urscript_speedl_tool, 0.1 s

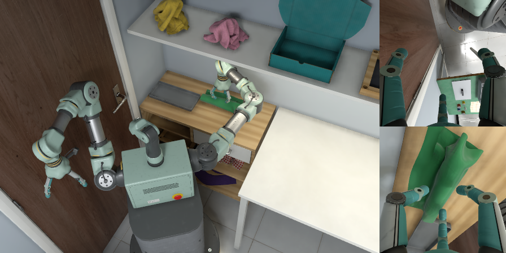R 112 1504 1384, 0 100 0, -47 0 -88, 62, tips 0 -40 147, 34 19 146, -34 19 147. L -561 1233 708, -7 100 2, 98 7 -17, 142, tips 0 82 147, 71 -41 147, -71 -41 147. Base. Camera 1579, -4 79 62, 100 5 0

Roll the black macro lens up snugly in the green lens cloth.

speedl(in_tool([-0.007, 0.015, 0.060, 0.00, 0.00, 0.00]), a=5) # right
rq_move(141) # right
set_thumb([0.000, 0.000, 0.000]) # right
set_index([0.000, 0.000, 0.000]) # right
set_middle([0.000, 0.000, 0.000]) # right
speedl(in_tool([0.000, 0.000, 0.000, 0.00, 0.00, 0.00]), a=5) # left
rq_move(0) # left
set_thumb([0.000, 0.000, 0.000]) # left
set_index([0.000, 0.000, 0.000]) # left
set_middle([0.000, 0.000, 0.000]) # left
set_base([0.000, 0.000, 0.00])
